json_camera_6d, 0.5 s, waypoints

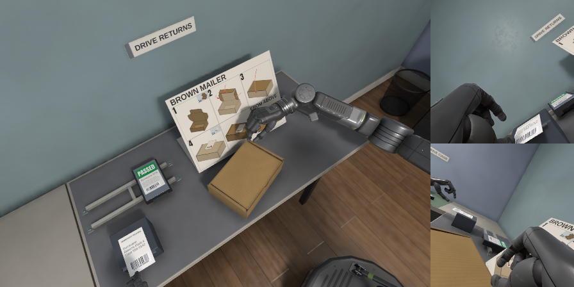R 129 -16 853, -44 77 46, -81 -12 -57, 5, tips 15 33 124, 16 61 125, 6 43 74, -10 40 66, -22 39 60. L -190 352 631, -36 -24 90, 35 86 37, 13, tips 15 -27 124, 15 -66 126, 6 -44 75, -10 -41 66, -22 -39 60. Base. Camera 1644, -8 -56 -82
{"right": {"position": [0.129, -0.016, 0.853], "rotation": [0.383, 0.625, -0.680, -0.813, -0.122, -0.570], "gripper": 0.005, "thumb": [0.015, 0.033, 0.124], "index": [0.016, 0.061, 0.125], "middle": [0.006, 0.043, 0.074], "ring": [-0.010, 0.040, 0.066], "little": [-0.022, 0.039, 0.060]}, "left": {"position": [-0.190, 0.352, 0.631], "rotation": [0.866, -0.448, 0.222, 0.349, 0.860, 0.372], "gripper": 0.013, "thumb": [0.015, -0.027, 0.124], "index": [0.015, -0.066, 0.126], "middle": [0.006, -0.044, 0.075], "ring": [-0.010, -0.041, 0.066], "little": [-0.022, -0.039, 0.060]}, "base": [0.000, 0.000, 0.000]}

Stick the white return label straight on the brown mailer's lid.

{"right": {"position": [0.129, -0.016, 0.853], "rotation": [0.382, 0.625, -0.680, -0.814, -0.121, -0.569], "gripper": 0.005, "thumb": [0.015, 0.032, 0.124], "index": [0.016, 0.062, 0.126], "middle": [0.006, 0.043, 0.074], "ring": [-0.010, 0.040, 0.066], "little": [-0.021, 0.039, 0.060]}, "left": {"position": [-0.196, 0.353, 0.663], "rotation": [0.861, -0.455, 0.225, 0.355, 0.857, 0.373], "gripper": 0.013, "thumb": [0.015, -0.027, 0.125], "index": [0.015, -0.066, 0.126], "middle": [0.006, -0.044, 0.075], "ring": [-0.010, -0.041, 0.067], "little": [-0.021, -0.039, 0.060]}, "base": [0.000, 0.000, 0.000]}
